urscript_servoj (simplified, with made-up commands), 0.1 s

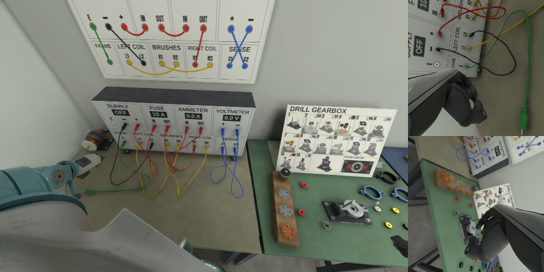R joints -8 30 25 129 52 -83 -51, 376 -371 162, 30 -26 -92, 66 75 0, 11, tips 18 28 106, 17 66 108, 6 43 74. L joints -34 11 55 119 37 -53 -47, 190 601 82, -1 53 -85, -100 -5 -1, 11, tips 17 -28 106, 17 -66 108, 6 -44 75. Torso joints 407. Base. Head 29 46. Camera 109 38 625, 61 33 -72, 48 -88 0
right: servoj([-0.1423, 0.5156, 0.4353, 2.2586, 0.9121, -1.4460, -0.8986])
right: rq_move(225)
right: set_thumb([0.018, 0.028, 0.106])
right: set_index([0.017, 0.066, 0.108])
right: set_middle([0.006, 0.043, 0.074])
left: servoj([-0.5859, 0.1933, 0.9568, 2.0796, 0.6463, -0.9225, -0.8118])
left: rq_move(225)
left: set_thumb([0.017, -0.028, 0.106])
left: set_index([0.017, -0.066, 0.108])
left: set_middle([0.006, -0.044, 0.075])
set_torso([0.407])
set_base([0.000, 0.000, 0.0000])
set_head([0.4988, 0.7979])

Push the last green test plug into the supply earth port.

right: servoj([-0.1410, 0.5170, 0.4370, 2.2605, 0.9142, -1.4484, -0.8968])
right: set_thumb([0.018, 0.028, 0.107])
right: set_index([0.017, 0.066, 0.107])
right: set_middle([0.006, 0.043, 0.073])
left: servoj([-0.5711, 0.0715, 0.9069, 2.1651, 0.3063, -0.9493, -0.4890])
set_base([0.000, 0.000, -0.0005])
